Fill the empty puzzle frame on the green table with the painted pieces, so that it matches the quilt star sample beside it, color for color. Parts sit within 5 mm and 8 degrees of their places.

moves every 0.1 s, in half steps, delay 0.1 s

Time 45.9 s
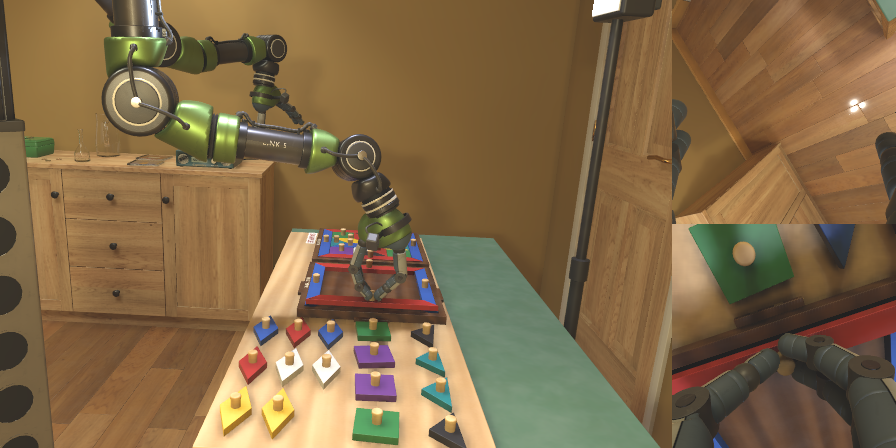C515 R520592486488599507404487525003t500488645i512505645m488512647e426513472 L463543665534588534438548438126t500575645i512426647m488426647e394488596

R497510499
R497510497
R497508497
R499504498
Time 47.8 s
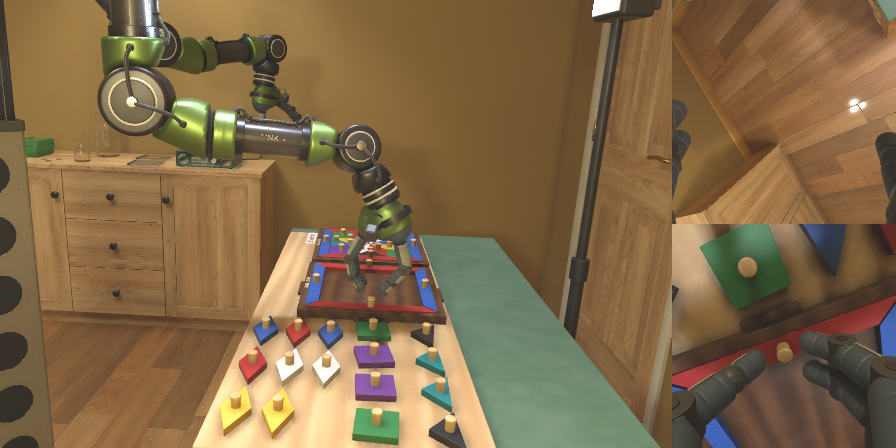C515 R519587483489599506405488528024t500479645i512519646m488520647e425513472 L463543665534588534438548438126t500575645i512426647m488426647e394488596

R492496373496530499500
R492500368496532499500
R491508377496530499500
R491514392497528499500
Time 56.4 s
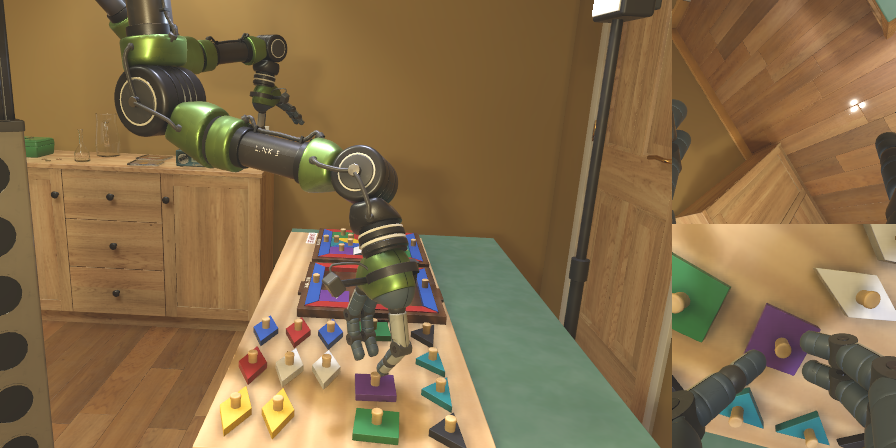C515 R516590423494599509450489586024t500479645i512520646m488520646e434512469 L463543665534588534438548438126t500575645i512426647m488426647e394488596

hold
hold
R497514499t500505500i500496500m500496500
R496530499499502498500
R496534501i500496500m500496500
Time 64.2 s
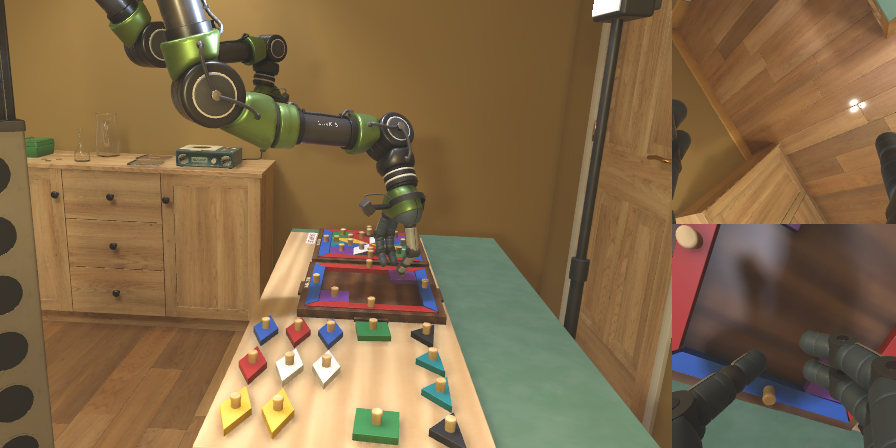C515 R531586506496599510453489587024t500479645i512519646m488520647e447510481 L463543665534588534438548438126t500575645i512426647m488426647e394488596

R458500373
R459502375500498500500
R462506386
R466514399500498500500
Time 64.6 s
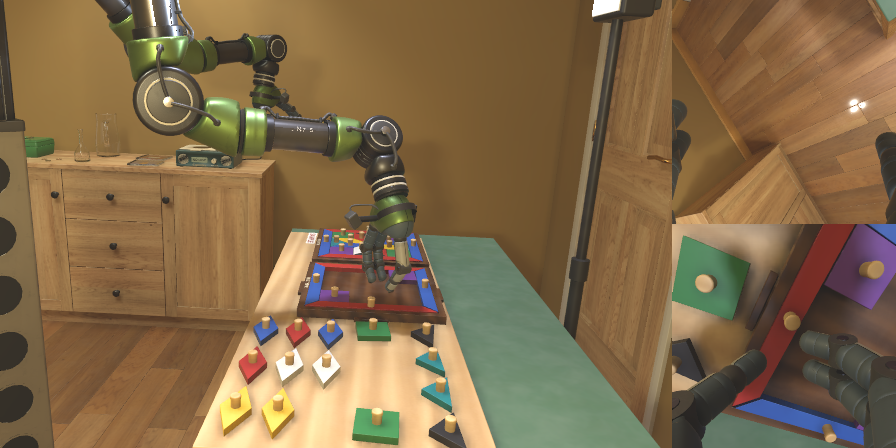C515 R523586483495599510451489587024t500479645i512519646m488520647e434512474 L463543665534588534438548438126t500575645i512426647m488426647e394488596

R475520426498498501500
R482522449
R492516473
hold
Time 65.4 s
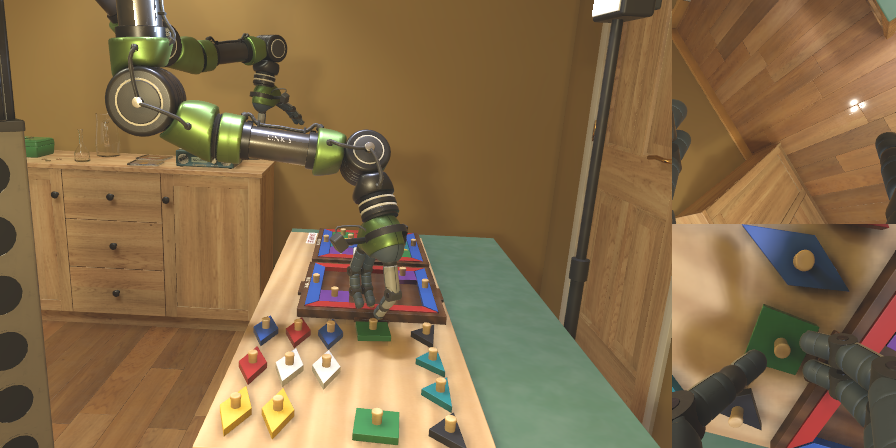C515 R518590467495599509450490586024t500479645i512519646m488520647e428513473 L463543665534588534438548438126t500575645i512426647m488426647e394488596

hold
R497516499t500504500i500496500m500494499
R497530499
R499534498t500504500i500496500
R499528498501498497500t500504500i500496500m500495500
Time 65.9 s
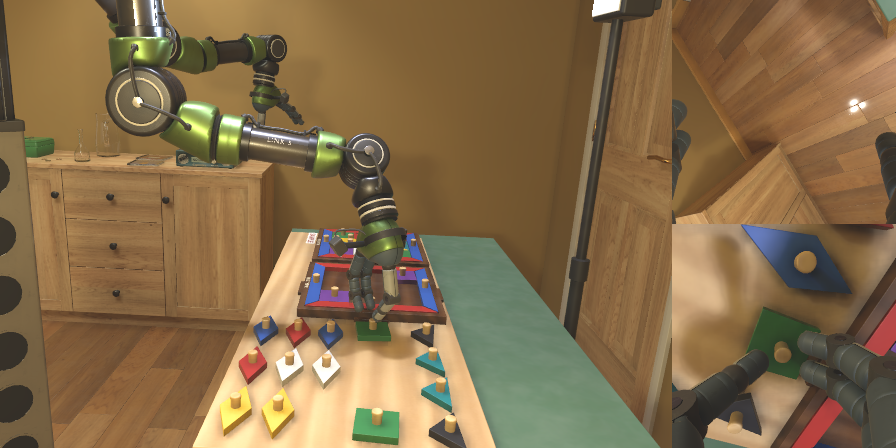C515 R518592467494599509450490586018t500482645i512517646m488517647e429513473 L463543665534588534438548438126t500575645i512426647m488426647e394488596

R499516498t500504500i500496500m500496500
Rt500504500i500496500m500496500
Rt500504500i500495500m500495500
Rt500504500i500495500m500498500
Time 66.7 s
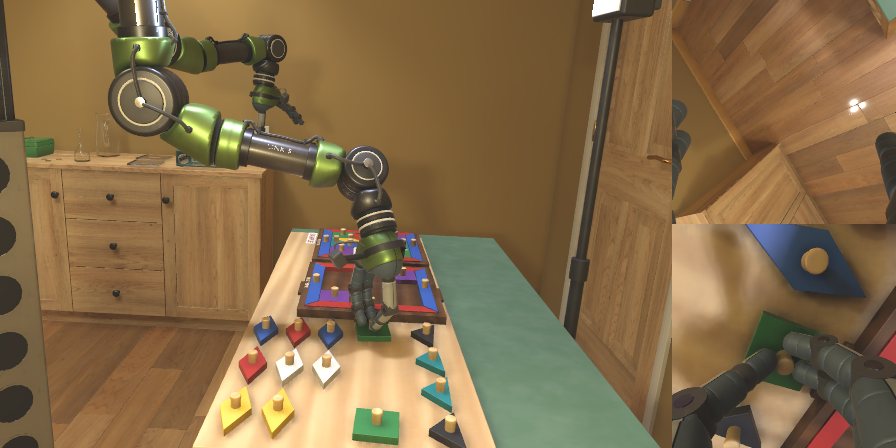C515 R518596467495599509449490586007t500486646i512508647m488513647e429513473 L463543665534588534438548438126t500575645i512426647m488426647e394488596

Rt500507498i500499498m500494498
Ri500500499
hold
R497496499
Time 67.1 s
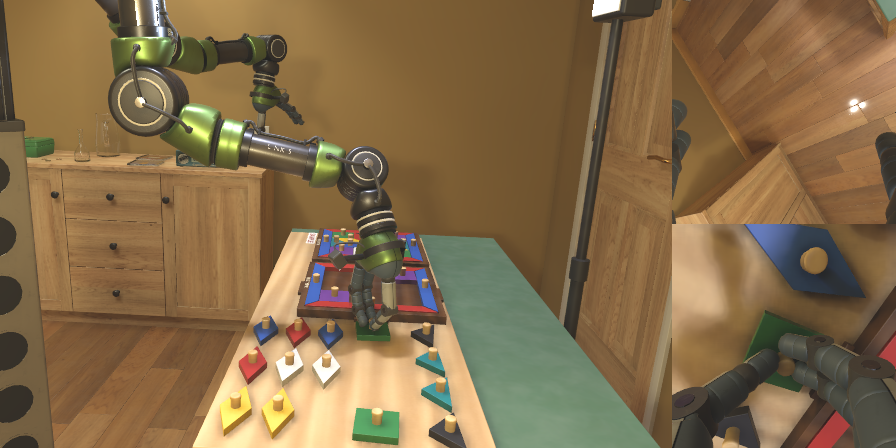C515 R518596467495599509449490586003t500488645i512505645m488512647e429513473 L463543665534588534438548438126t500575645i512426647m488426647e394488596

R497486499
R497474499
R497462499
R498454501
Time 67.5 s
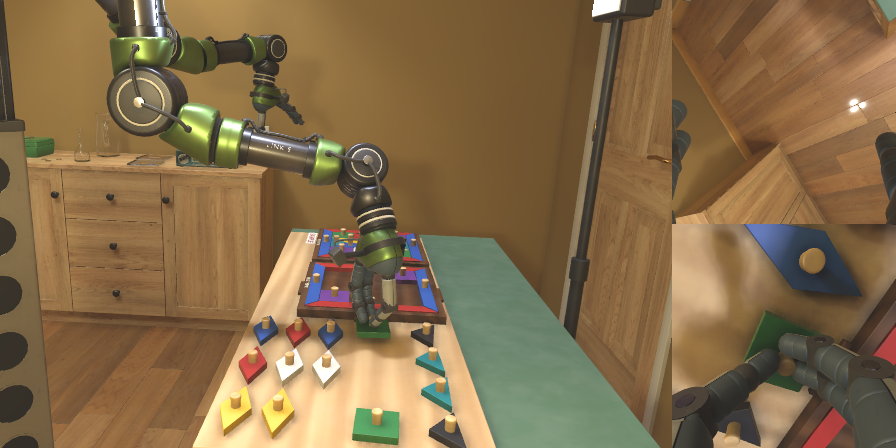C515 R518594467495599509449490586003t500489645i512505645m488512647e429513473 L463543665534588534438548438126t500575645i512426647m488426647e394488596

R495454516500502500500
R489456537
R481470573
R475484602501502502500
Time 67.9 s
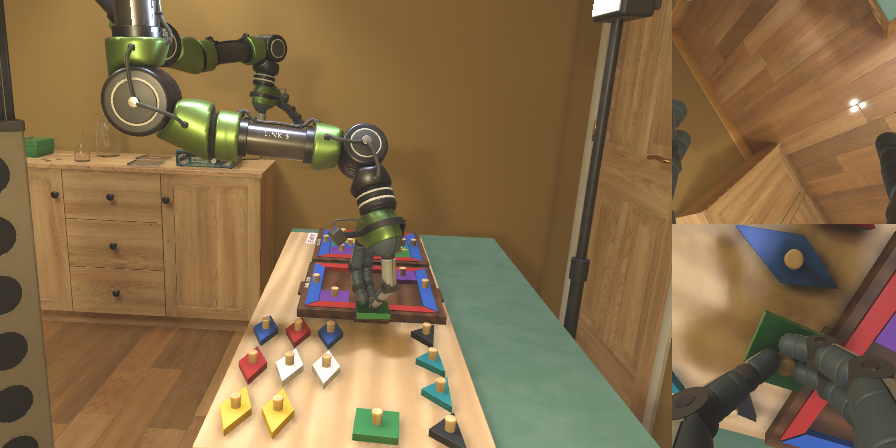C515 R517587470496599509450490586003t500489645i512505645m488512647e426513473 L463543665534588534438548438126t500575645i512426647m488426647e394488596

R471496622501504502500
R469498629
R469500629500504500500
R469500629
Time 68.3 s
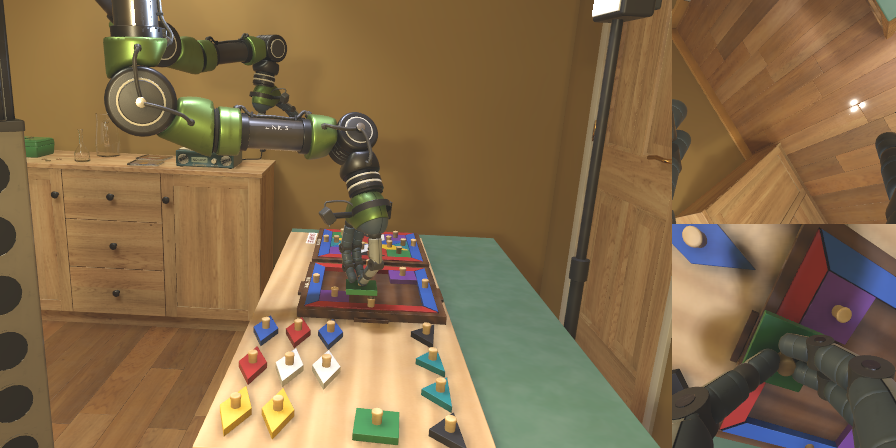C515 R513585490495600509452490587003t500489645i512505645m488512647e426513472 L463543665534588534438548438126t500575645i512426647m488426647e394488596

R469500629503504501500
R468500627503504501500
R470504618503504501500
R473508603
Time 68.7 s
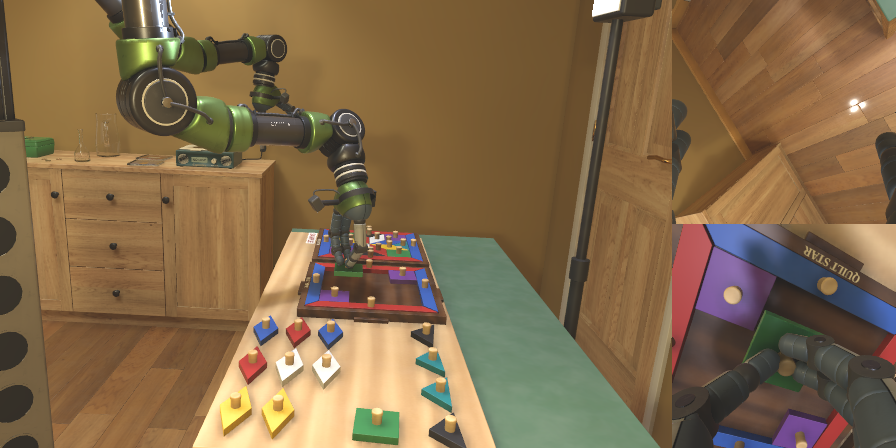C515 R508585513496600509453490588003t500489645i512505645m488512647e432512476 L463543665534588534438548438126t500575645i512426647m488426647e394488596

R480514577501502502500
R487520552
R494522527
R497522509
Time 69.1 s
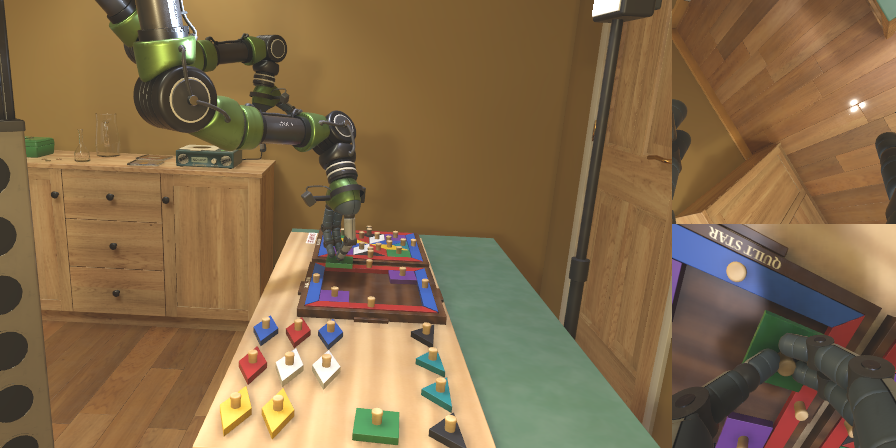C515 R505587528495600509455490589003t500489645i512505645m488512647e437512482 L463543665534588534438548438126t500575645i512426647m488426647e394488596

R498514501502500499500
hold
hold
hold
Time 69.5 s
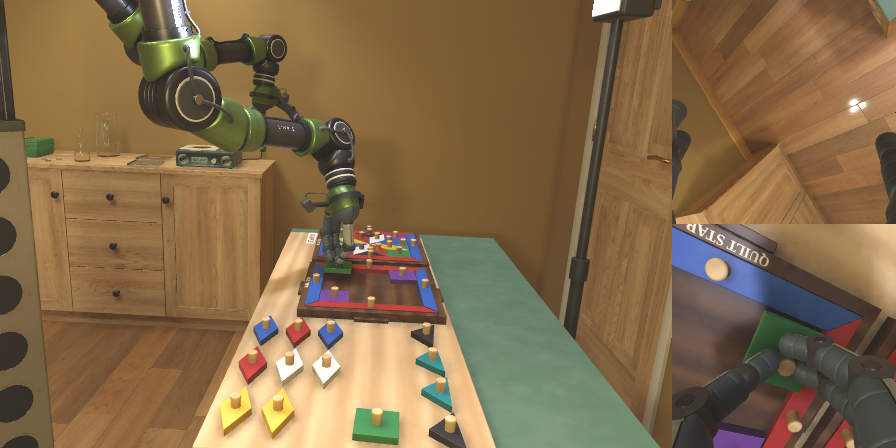C515 R504591530495599509455490589003t500489645i512505645m488512647e438512483 L463543665534588534438548438126t500575645i512426647m488426647e394488596

hold
R499502498502500499500
R499504498503500497500
R499508498
R499510498
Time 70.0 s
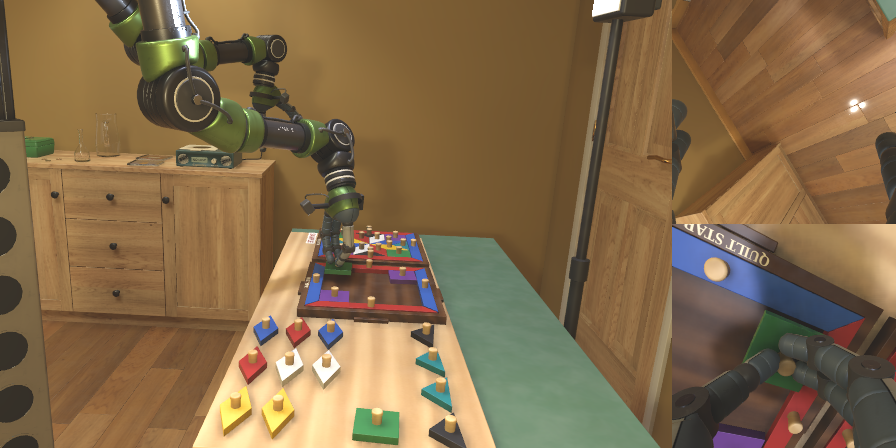C515 R504591530496599510455489588003t500489645i512505645m488512647e437512482 L463543665534588534438548438126t500575645i512426647m488426647e394488596

R498512501
R498512501
R497512503
R496510501
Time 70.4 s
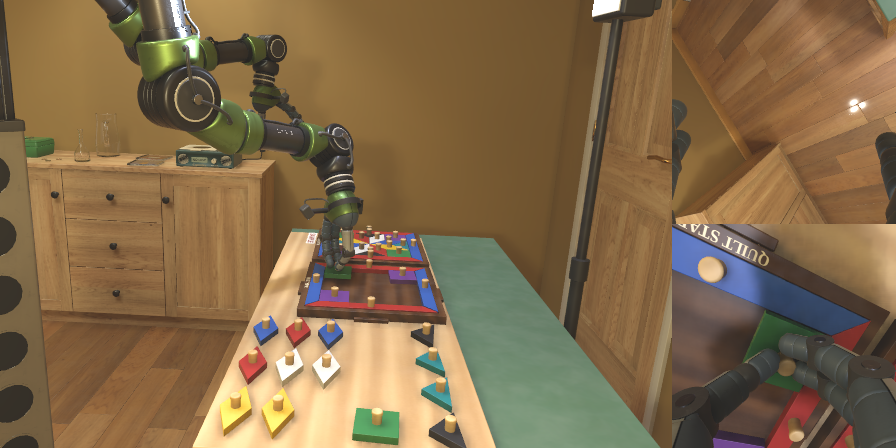C515 R504594530496599511455489588003t500489645i512505645m488512647e438512482 L463543665534588534438548438126t500575645i512426647m488426647e394488596

hold
R497502499
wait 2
Rt500502500
R497500499500502500500t500501500m500498500
Rt500499500i500501500m500501500
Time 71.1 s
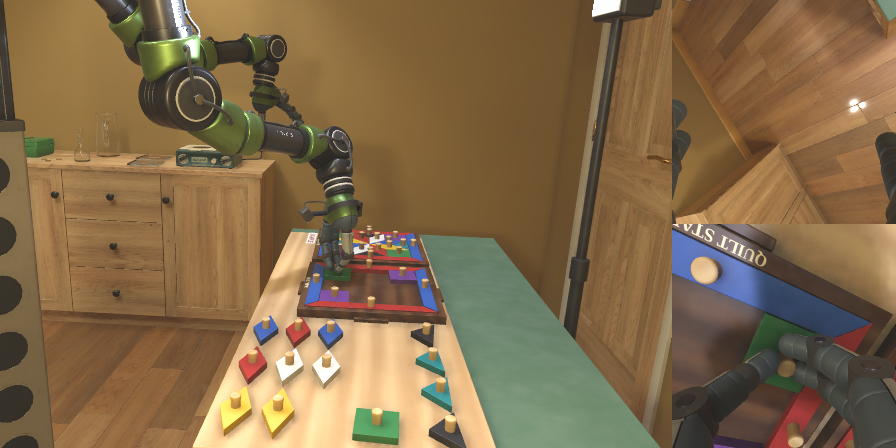C515 R504595530497599511455489588003t500489645i512505645m488512647e438511483 L463543665534588534438548438126t500575645i512426647m488426647e394488596

R497498499500504500500t500498500i500503500m500502500
R497490499t500496500i500504500m500504500
R499480498t500495500i500505500m500504500
R499468498t500493500i500511501m500507500
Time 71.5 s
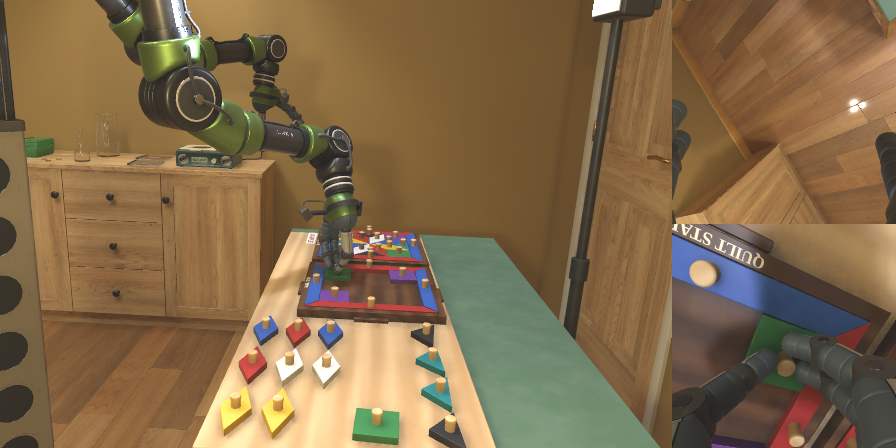C515 R504594530497599511456489589009t500486645i512508645m488515647e438511483 L463543665534588534438548438126t500575645i512426647m488426647e394488596

R499460496i500511501m500505500
R500460479500496500500t500496500
R503466455500494500500
R506478412499492503500
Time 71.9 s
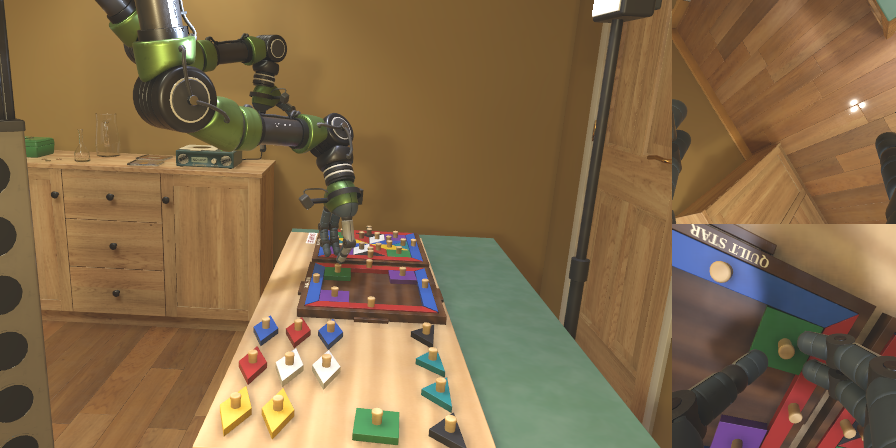C515 R504587528497599511455489589023t500480645i512519646m488520647e436512481 L463543665534588534438548438126t500575645i512426647m488426647e394488596

R512488377
R512496352498494501500
R512500345
R512500345497496499500
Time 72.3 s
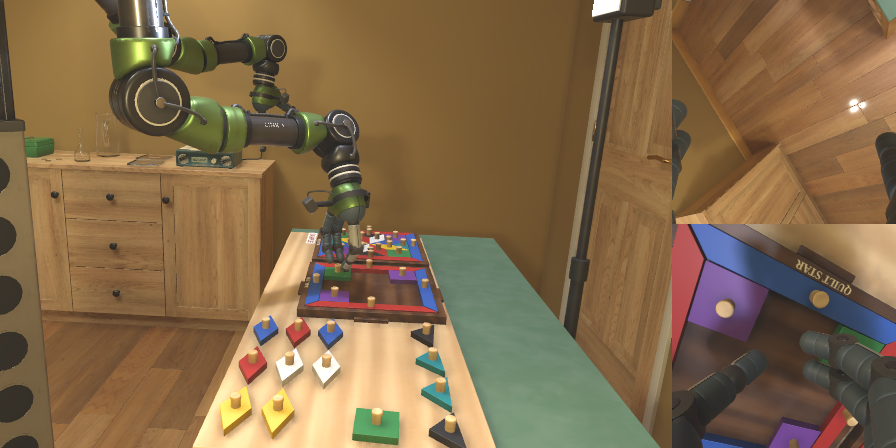C515 R506585507495599510452489587024t500479645i512520646m488520647e429513473 L463543665534588534438548438126t500575645i512426647m488426647e394488596

R512500345497496499500
R512500345497494499500
R512500345
R514500345497494499500
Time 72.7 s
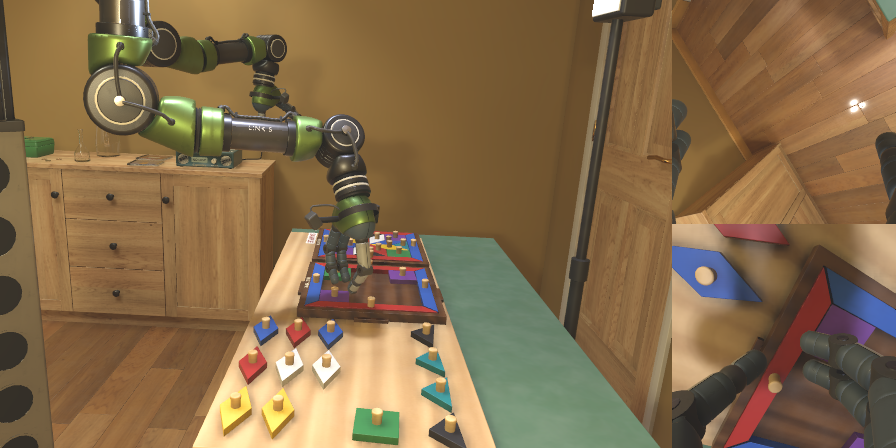C515 R508586479495599510450489586024t500479645i512520646m488520647e420512471 L463543665534588534438548438126t500575645i512426647m488426647e394488596

R514500343
R514500343497494499500
R512498343
R512500343497496499500
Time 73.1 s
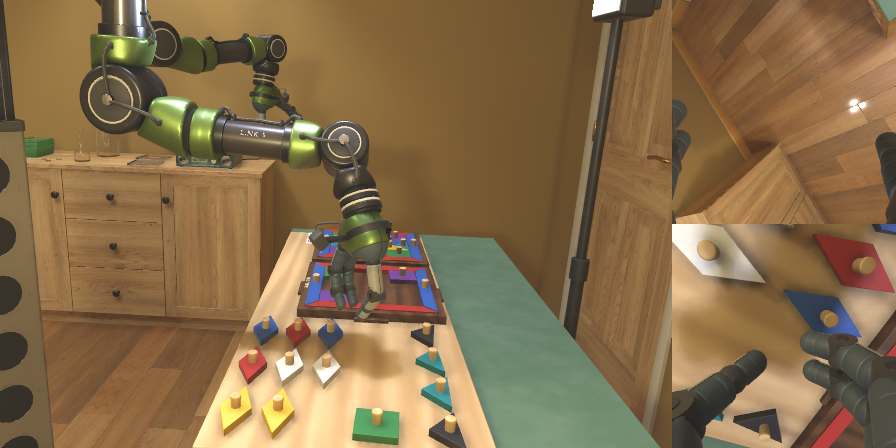C515 R511586452494599510447489584024t500479645i512520646m488520647e420512473 L463543665534588534438548438126t500575645i512426647m488426647e394488596

R514498343497496499500
R514500343498494501500
R515500347
R514506357500496500500
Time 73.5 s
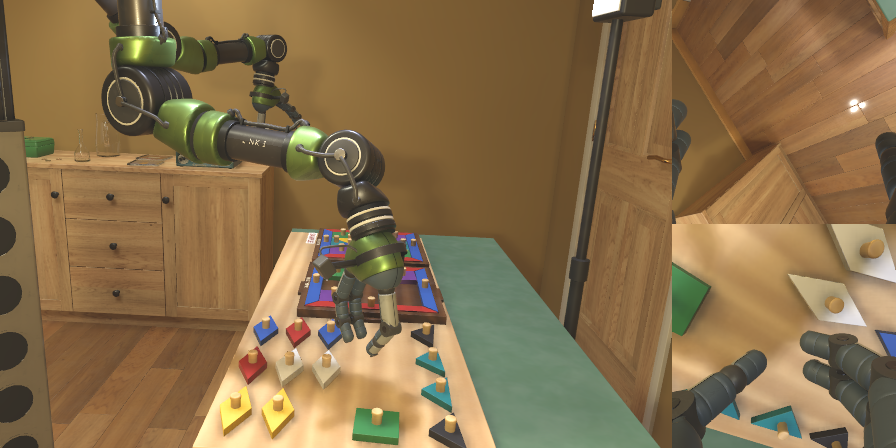C515 R513586424494599509445489583024t500479645i512520646m488520647e429513472 L463543665534588534438548438126t500575645i512426647m488426647e394488596

R512514377499496498500
R507518408
R504520438497498499500
R500514466
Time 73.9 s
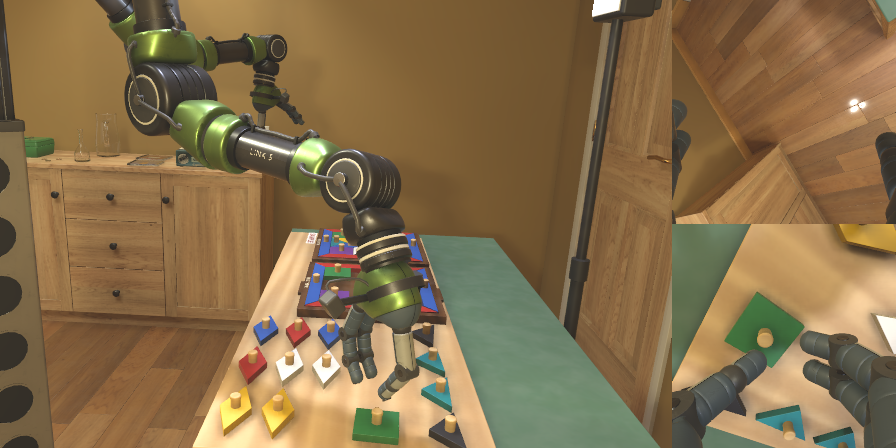C515 R515589403494599509443489581024t500479645i512520646m488520647e440511464 L463543665534588534438548438126t500575645i512426647m488426647e394488596

hold
hold
hold
R498498501
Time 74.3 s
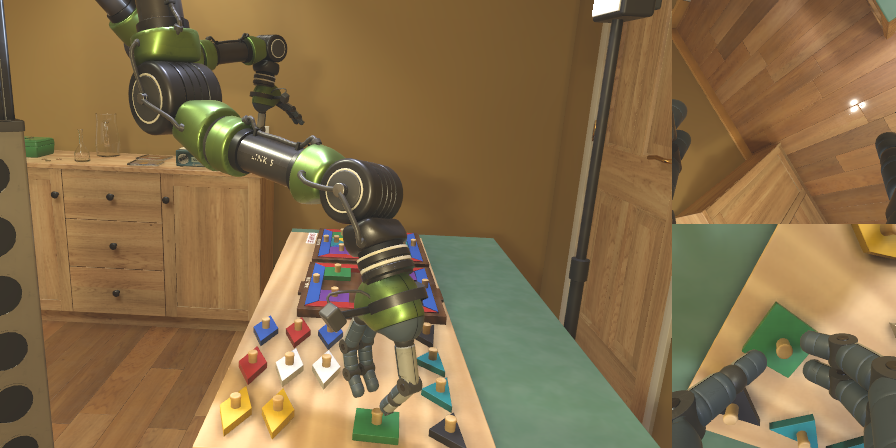C515 R515590401494599509443490581024t500479645i512520646m488520647e442511461 L463543665534588534438548438126t500575645i512426647m488426647e394488596

hold
hold
R498498501
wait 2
R497514503t500505500i500496500m500494499
R497528503
R497532503i500496500m500494500
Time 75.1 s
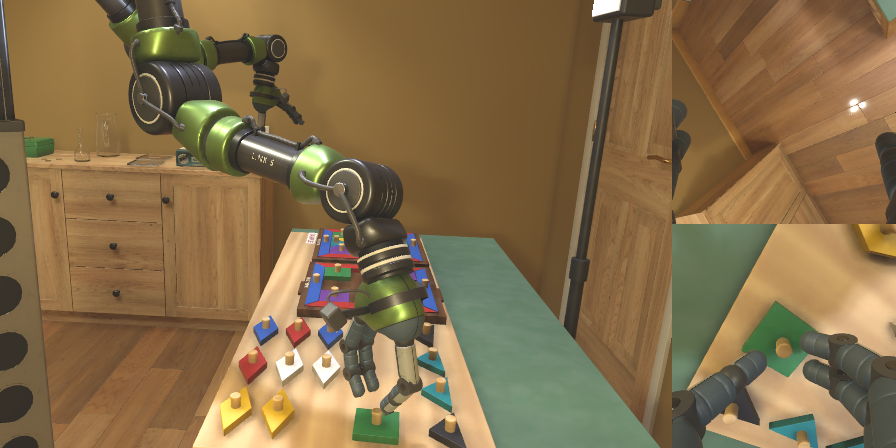C515 R515591401494599509443490581022t500480645i512519646m488520647e442511461 L463543665534588534438548438126t500575645i512426647m488426647e394488596

R498526501t500505500i500495500m500495500
R498516501t500505500m500496500
Ri500495500m500495500
Rt500505500i500495500m500495500
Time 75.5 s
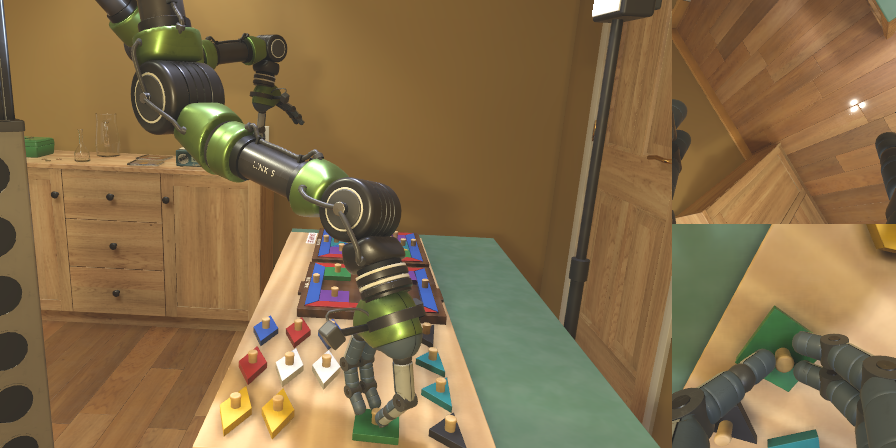C515 R515596401494599509443490581010t500486645i512514646m488513647e443511460 L463543665534588534438548438126t500575645i512426647m488426647e394488596

Rt500499500i500495500m500500499
Rt500499500i500495500m500501499
Ri500495500
Rt500502499i500500499m500499500
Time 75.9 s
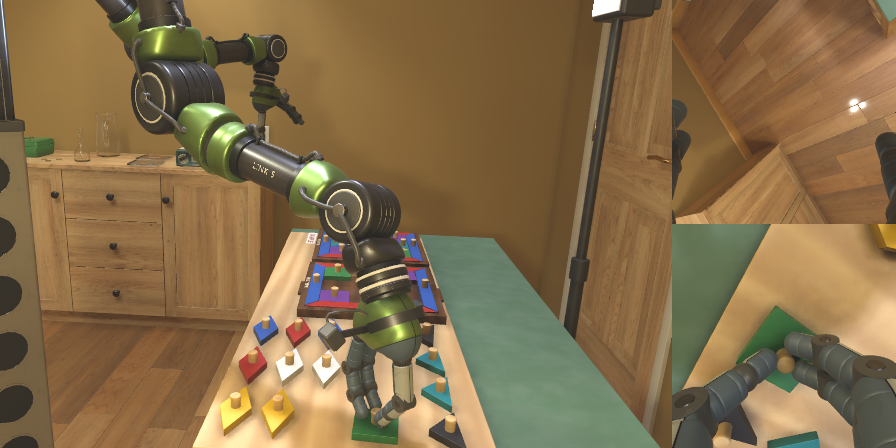C515 R515596401494599509443490581007t500487646i512508647m488513647e443511460 L463543665534588534438548438126t500575645i512426647m488426647e394488596

Rt500505498i500499499m500496499
Rt500506498i500499499m500495499
Rt500503499i500499500m500497499
Rm500497499
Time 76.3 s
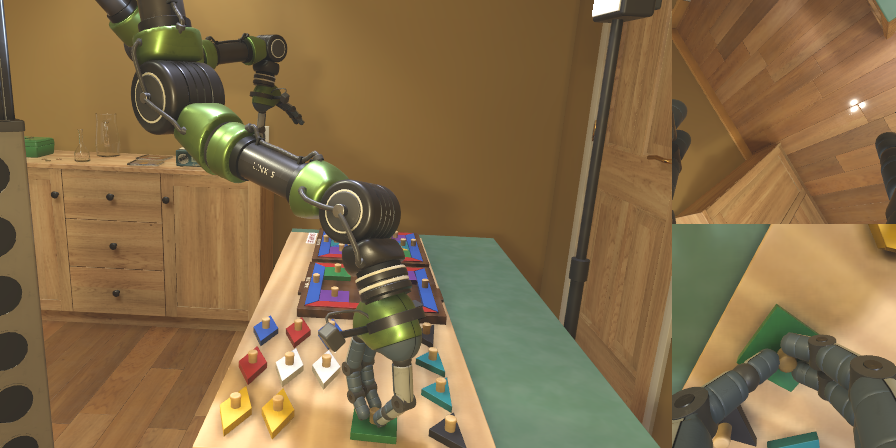C515 R515596401494599509443490581003t500489645i512506646m488512646e443511460 L463543665534588534438548438126t500575645i512426647m488426647e394488596

R497496499m500496499
R497486499
R497474499
R498462501
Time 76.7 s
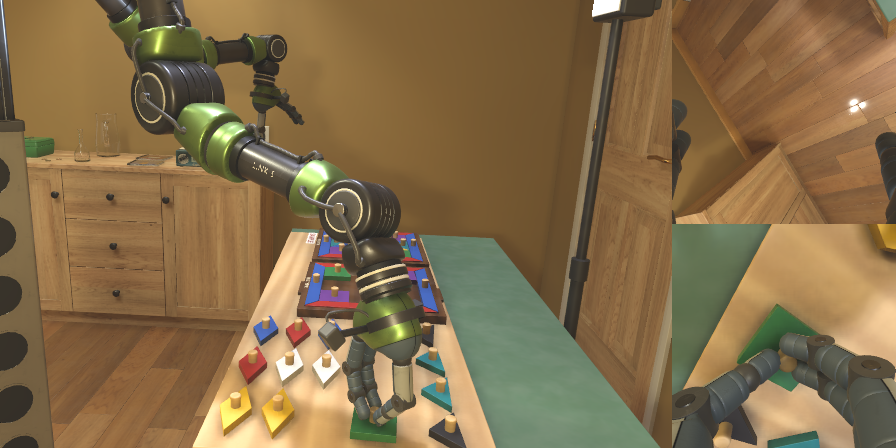C515 R515595401494599508443490581003t500489645i512506646m488512647e443511461 L463543665534588534438548438126t500575645i512426647m488426647e394488596

R499454503t500503499
R502452518
R505456542500498500500
R514470579
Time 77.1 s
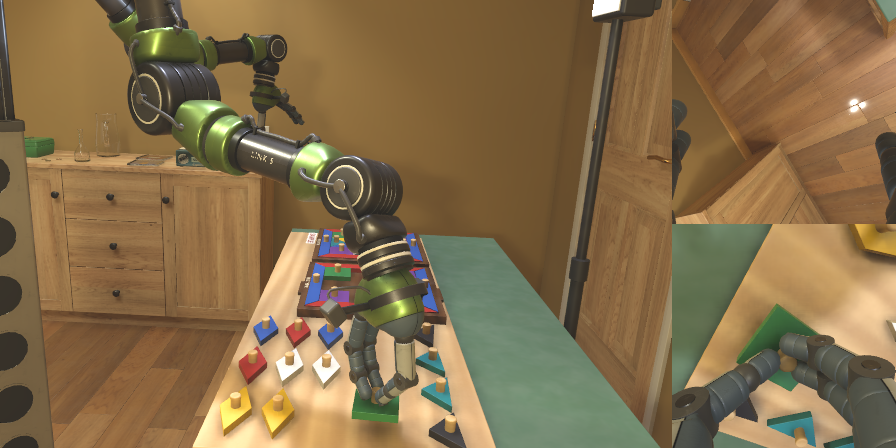C515 R515588402494599508443490581003t500489645i512506646m488512647e441511462 L463543665534588534438548438126t500575645i512426647m488426647e394488596

R521486613500496500500m500495498
R525496635
R528498642
R528498642502498499500t500503499i500499499
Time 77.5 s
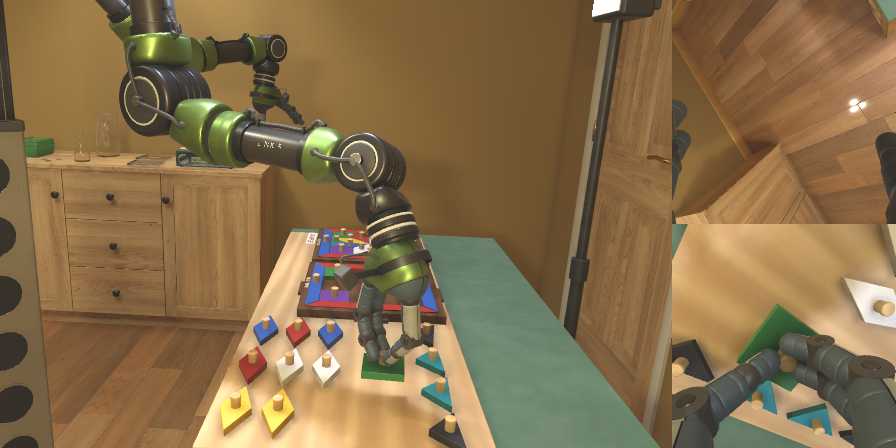C515 R519585420494599508441490580003t500489645i512506646m488512647e436512468 L463543665534588534438548438126t500575645i512426647m488426647e394488596

R527498640502496499500
R527500640
R527500640502496499500
R528498642502496499500
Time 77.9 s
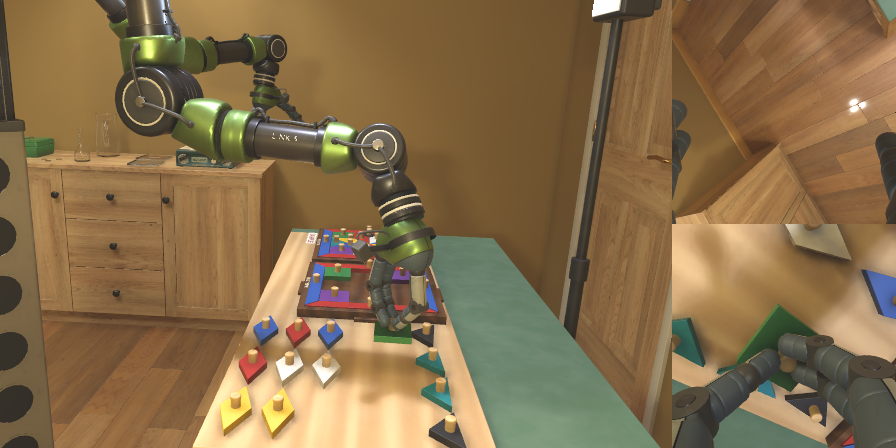C515 R525585445494600508440490579002t500489645i512505645m488512647e434512471 L463543665534588534438548438126t500575645i512426647m488426647e394488596

R530498642
R530498642502496499500
R529500640
R523504627503496501500
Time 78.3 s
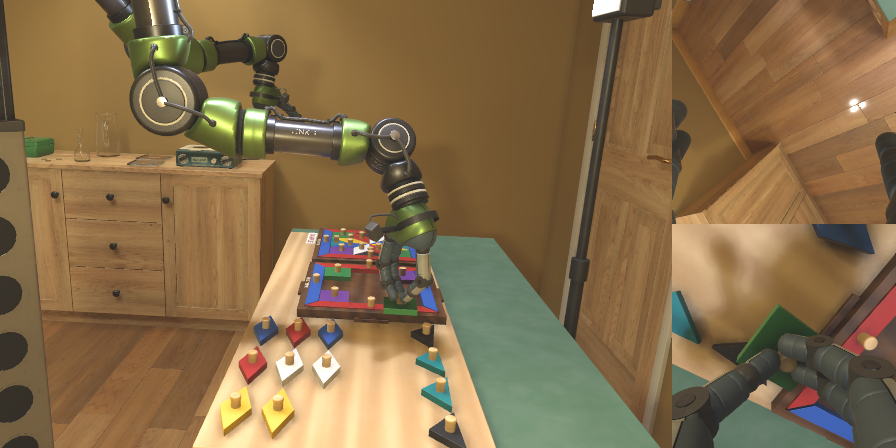C515 R530585471494600508438490578002t500489645i512505645m488512647e438512473 L463543665534588534438548438126t500575645i512426647m488426647e394488596

R520508611
R516512583
R511518555
R505522528
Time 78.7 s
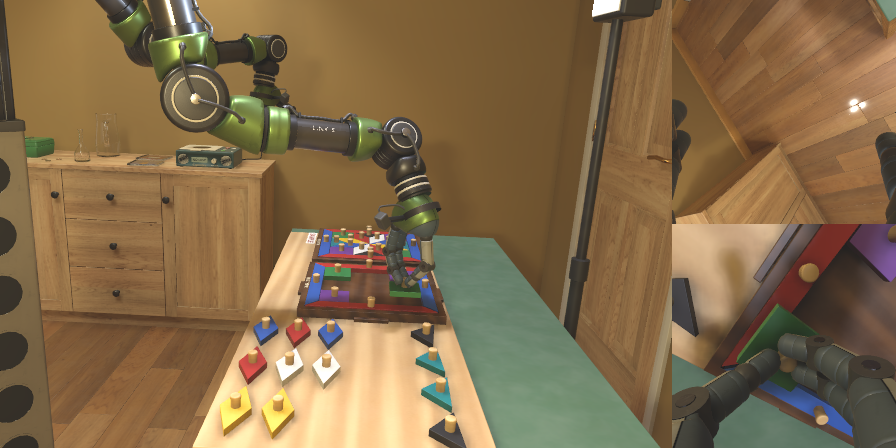C515 R535586492493599508437490577002t500489645i512505645m488512647e446511478 L463543665534588534438548438126t500575645i512426647m488426647e394488596

R501520510
R498514501
R497506499
hold
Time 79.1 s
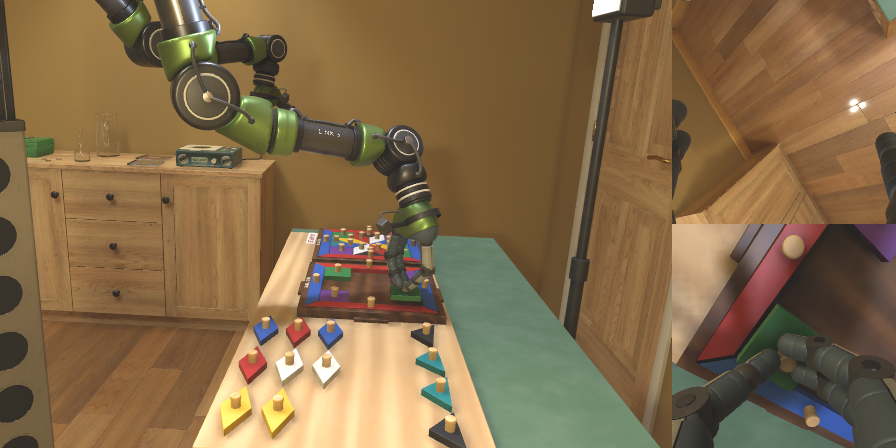C515 R535590495493599508437489577002t500489645i512505645m488512647e448510479 L463543665534588534438548438126t500575645i512426647m488426647e394488596

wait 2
R501500497502498499500
R503502497502496499500
R503506497
R500508500
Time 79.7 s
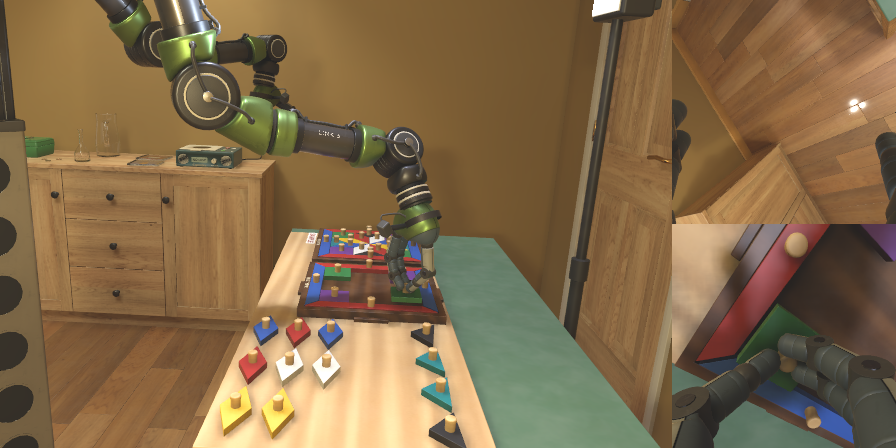C515 R536591495493599509436489576002t500489645i512505645m488512647e448510479 L463543665534588534438548438126t500575645i512426647m488426647e394488596

R500510500
R500510500
R501512496
R501510496
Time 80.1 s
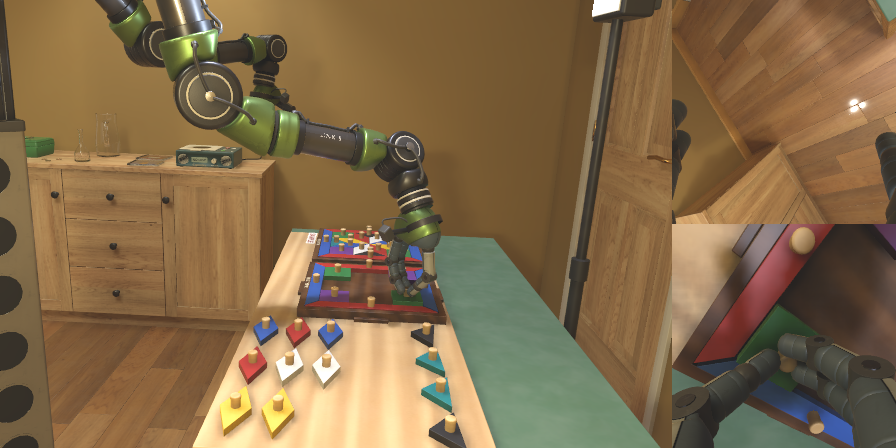C515 R536593495493599509435489575002t500489645i512505645m488512647e449510479 L463543665534588534438548438126t500575645i512426647m488426647e394488596

R501506496
hold
hold
hold
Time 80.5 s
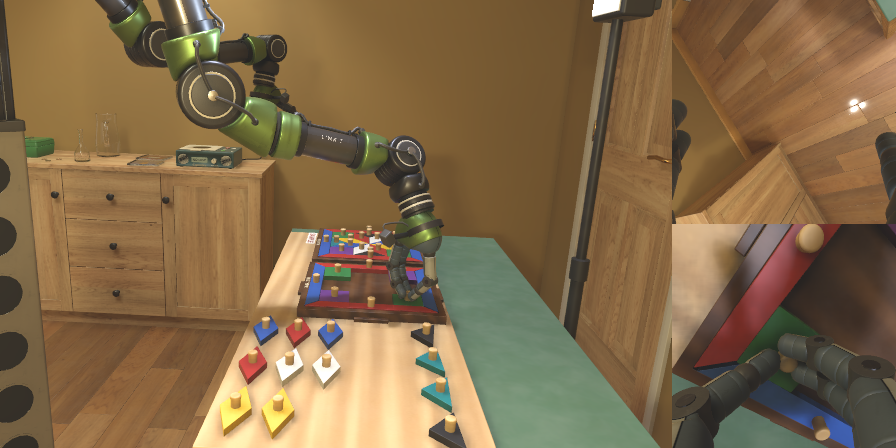C515 R537594495493599509435489575002t500489645i512505645m488512647e450510479 L463543665534588534438548438126t500575645i512426647m488426647e394488596

hold
hold
R496500499
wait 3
Rt500501500m500497499
R497498499500502500500t500501500m500499500
R497498499500504500500t500498500i500502500m500502500
R497496499t500497500i500503500m500503500
R497490499t500496500i500505500m500504500
